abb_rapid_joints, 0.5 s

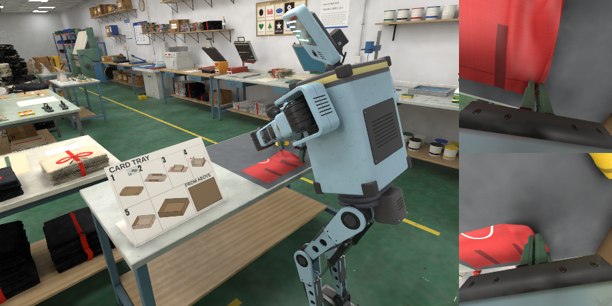R joints 84 27 -78 86 -93 97 59, 441 -126 851, -37 6 -93, -2 -100 -5, 2. L joints 77 -10 -91 89 56 -98 101, 304 -131 816, 3 7 -100, 5 -100 -7, 6. Torso joints 456. Base. Camera -525 1045 1474, 72 -58 -40, -64 -76 -5
T_ROB_R: MoveAbsJ [84.5,27.4,-77.5,86.4,-92.7,97.4,58.6], vmax, fine, tool0;
T_ROB_R: g_MoveTo 2.2;
T_ROB_L: MoveAbsJ [77.3,-10.3,-90.7,88.7,56.3,-98.4,100.6], vmax, fine, tool0;
T_ROB_L: g_MoveTo 6.2;
Set_torso [455.8];
Set_base [0.0,0.0,0.0];

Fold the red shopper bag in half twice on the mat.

T_ROB_R: MoveAbsJ [84.5,27.4,-77.5,86.4,-92.7,97.3,58.6], vmax, fine, tool0;
T_ROB_R: g_MoveTo 4.5;
T_ROB_L: MoveAbsJ [79.7,-9.1,-87.9,93.4,58.9,-100.9,102.8], vmax, fine, tool0;
T_ROB_L: g_MoveTo 0.7;
Set_base [0.0,-0.1,0.0];
